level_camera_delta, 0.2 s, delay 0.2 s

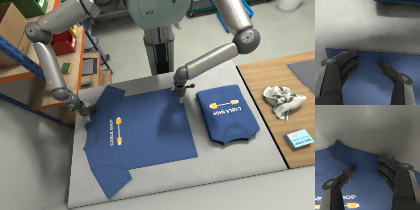R -542 889 361, 0 100 0, -17 0 99, 53, tips 0 -36 145, 23 34 147, 0 34 147, -23 34 147. L 57 885 462, 0 100 0, 16 0 -99, 53, tips 0 36 145, 23 -34 147, 0 -34 147, -23 -34 147. Base. Camera 1709, -9 90 42, 99 10 0

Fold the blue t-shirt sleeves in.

R500505500500500500499t500500500i500500500m500500500r500500500 L500506500500500500501t500500500i500500500m500500500r500500500 B500500500
